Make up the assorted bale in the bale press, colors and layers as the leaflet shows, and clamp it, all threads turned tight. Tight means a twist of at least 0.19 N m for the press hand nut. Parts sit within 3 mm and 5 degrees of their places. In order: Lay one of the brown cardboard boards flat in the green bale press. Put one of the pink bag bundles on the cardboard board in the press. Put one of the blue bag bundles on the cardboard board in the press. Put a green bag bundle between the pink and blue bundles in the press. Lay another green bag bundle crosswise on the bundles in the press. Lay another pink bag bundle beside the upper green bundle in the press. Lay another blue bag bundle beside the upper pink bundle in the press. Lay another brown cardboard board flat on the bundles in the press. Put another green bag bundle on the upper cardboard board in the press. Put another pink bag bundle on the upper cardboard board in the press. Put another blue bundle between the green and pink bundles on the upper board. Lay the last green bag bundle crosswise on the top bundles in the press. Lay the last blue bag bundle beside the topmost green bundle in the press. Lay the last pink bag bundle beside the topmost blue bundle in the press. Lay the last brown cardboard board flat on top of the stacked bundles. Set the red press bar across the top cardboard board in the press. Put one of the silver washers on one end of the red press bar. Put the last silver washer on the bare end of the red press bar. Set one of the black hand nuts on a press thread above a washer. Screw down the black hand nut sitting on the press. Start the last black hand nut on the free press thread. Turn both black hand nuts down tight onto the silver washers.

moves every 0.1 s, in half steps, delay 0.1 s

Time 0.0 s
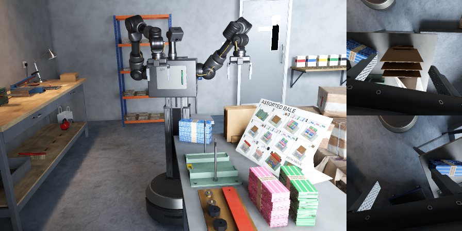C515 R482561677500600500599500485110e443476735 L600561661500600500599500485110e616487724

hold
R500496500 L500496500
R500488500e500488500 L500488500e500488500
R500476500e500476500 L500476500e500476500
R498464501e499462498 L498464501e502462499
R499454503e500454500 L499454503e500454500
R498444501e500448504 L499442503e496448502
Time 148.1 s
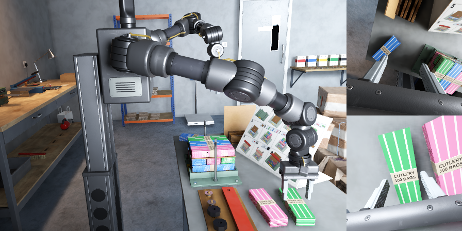C515 R606636465500600500400500505068e555531454 L558571620500600500522500403070e534480671

R501540502
R503526501
hold
hold
hold
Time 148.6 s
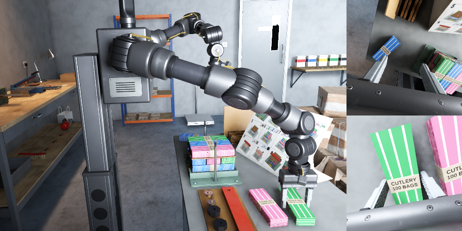C515 R606642465500600500400500505068e555537458 L559571620500600500522500403070e534480671

R497498499
hold
R500500500500500500480
hold
hold
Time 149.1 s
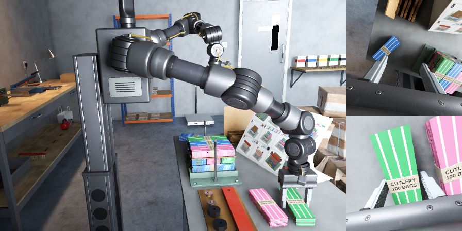C515 R605642465500600500400500505066e554537458 L558571620500600500522500403070e534480671

hold
hold
hold
R500500500500500500493
hold
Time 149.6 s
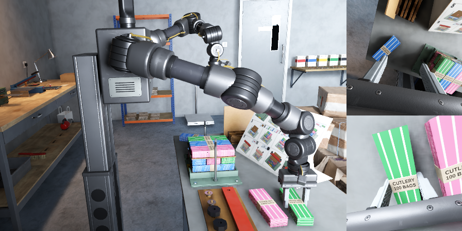C515 R605642465500600500400500505051e554537458 L558571620500600500522500403070e534480671

hold
R500498500
R500484500
R500462500500500500507
R500444500
R500438500
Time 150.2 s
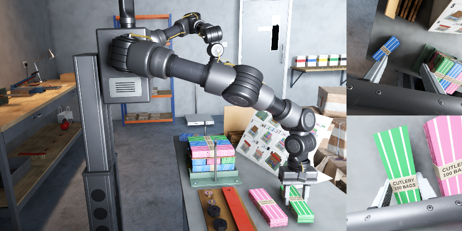C515 R605638465500600499400500505049e555535456 L558571620500600500522500403070e534480671

R498450501
hold
R500492500500500500506
hold
hold
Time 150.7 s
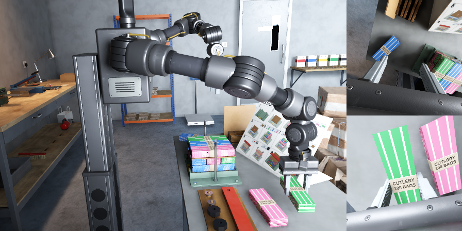C515 R605630465500600499400500505050e554528452 L558571620500600500522500403070e534480671

hold
hold
hold
hold
B499500500
B491500500
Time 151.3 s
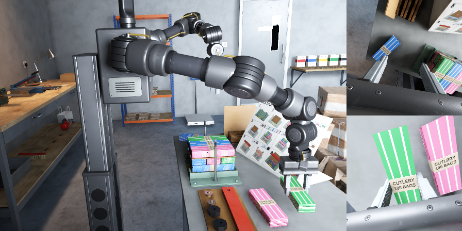C515 R605630465500600499400500505050e554528452 L558571620500600500522500403070e534480671

B476500500
B461500500
B450500500
B447500500
B452500500
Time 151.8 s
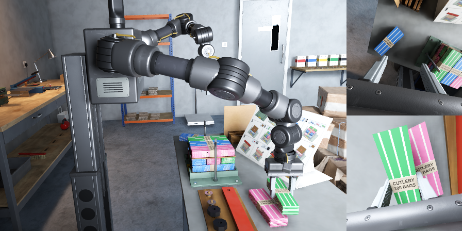C515 R589631465500600499400500505050e540528450 L543572620499600500522500403070e519480671

B463500501
R512508501501500502500 B480500501
hold
R519512502
hold
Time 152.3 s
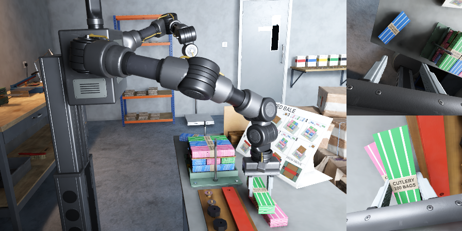C515 R575630464500600500400500504050e524528450 L528571619500600500523500403070e503480671

hold
hold
hold
hold
hold
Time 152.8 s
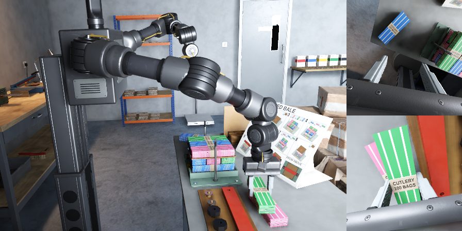C515 R574629464501600500400501504050e525528451 L527571619500600500523500403070e503480671

hold
hold
hold
R493474517 L497524508500508500497
R493454535 L504554518500516500500
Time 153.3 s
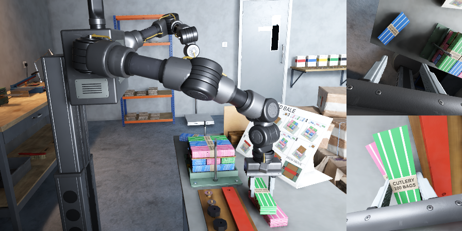C515 R575630464500600500400500504050e525528451 L528571619500600500522500403070e503480671

R492428555500498500500 L510590529500526500500
R488414566 L511608535500530500500
R485402574500496500500 L508620538500534500500e511576513
R482400576 L508622538499536498500e506576513
R482398576e511434521 L508622538499536498500e504574509
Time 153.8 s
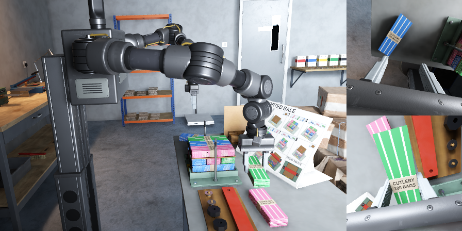C515 R573612479501600500400501503050e525517449 L530594626499600500499500400067e506494673

R483404578501498502500e512426532 L510622538499536498500e497590513
R481420588501496502500e513434545 L510620538499536498500e495594513
R479440602e516444564 L509616536499534498500
R476464613501496502500e518460576 L508594530499528498500
R474482618500496500500e517478583 L506568521501520497500e494548501
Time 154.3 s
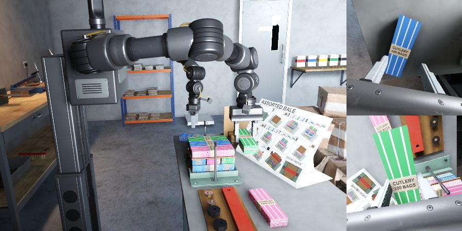C515 R568592500501600500400501501050e528502457 L532623635499600500470499405067e506514675

R472494619500496500500e516496586 L504536512e493534504
R473498621500496500500e514506591
R473498621501496502500e510508598 L500500500500502500500
R474498622500496500500e505504600
R475494620502496499500 L500500500500500500500
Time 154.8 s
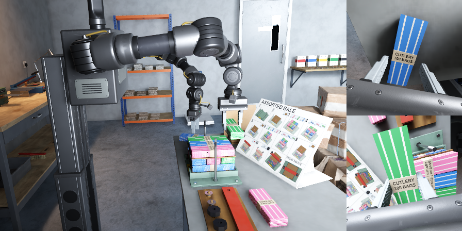C515 R562591529500600500400500497050e532500479 L533630637500600500464500407067e505521675

R476500614502496499500e494500601
R483538578500496500500e495520576
R492580538
R497592508
R501572497
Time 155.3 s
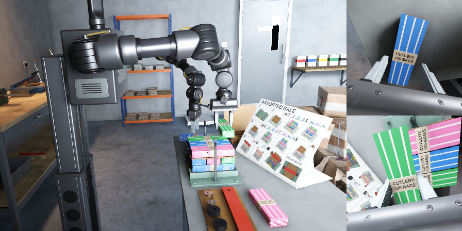C515 R558600549500600499400500494050e531504499 L533630638500600500464500407067e505521675

R502538495
R499514498
hold
hold
hold
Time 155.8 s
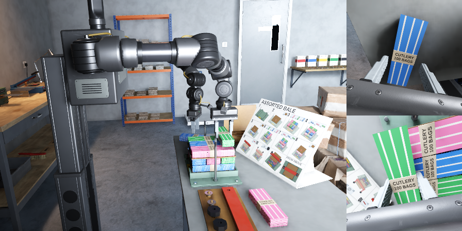C515 R558607548500600500400500495050e531511500 L533630637500600500464500407067e505521675

hold
hold
R500498496 L501498497
hold
hold
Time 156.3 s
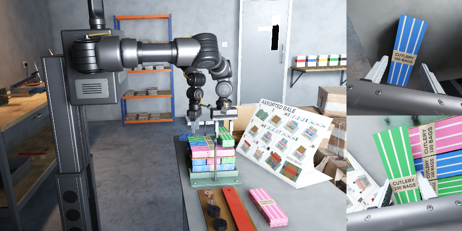C515 R558607548500600500400500494050e531511500 L533630637500600500464500407067e505521675

L499500498
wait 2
R498508501 L498520501500502500500
R498516501 L499540503500504500500
R498520501 L499552503
R501514502 L501546502
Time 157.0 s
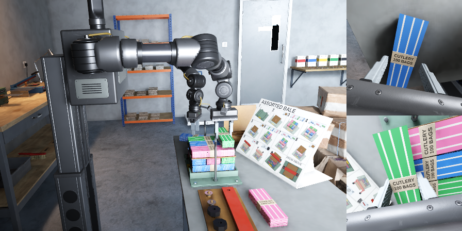C515 R558609548500600500400500494050e531512500 L533633637500600500463500407067e506524674

R500508500 L500530500
hold
hold
hold
hold
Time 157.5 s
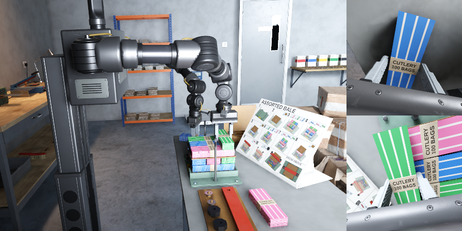C515 R558611548500600500400500494050e531514500 L533640637500600500462500407067e506528673

hold
hold
L498498501
hold
hold
L500500500
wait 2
R500502500499500498517 L500500500500500500480
hold
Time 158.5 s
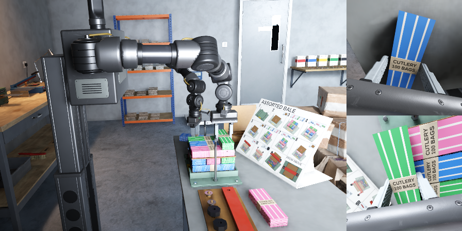C515 R558611548500600500400500494050e531514500 L533639637500600500462500407067e506528673

hold
hold
hold
L500500500500500500492
R499484498
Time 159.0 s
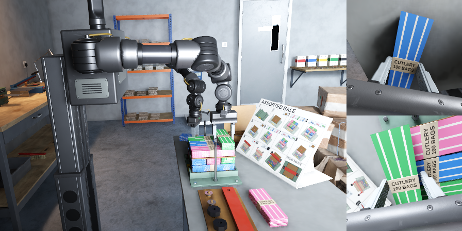C515 R558611548501600499400501494067e531514500 L533640637500600500462500407051e506528673

R500460496 L500498500
R507438474 L499482498
R517430440 L499458498
R526434409501498502500e504444422 L500432482500490500507
R529442392501496502500 L503414456500474500500
